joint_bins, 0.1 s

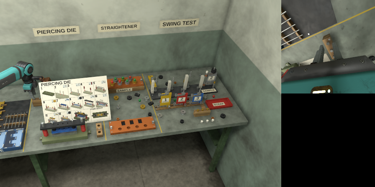R joints 29 20 81 0 79 68, 752 -389 94, 0 0 -100, 99 -13 0, 28. Base. Camera -640 -883 1300, 73 -13 -67, -15 -99 3

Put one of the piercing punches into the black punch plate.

128 128 130 128 125 128 65 128 128 128
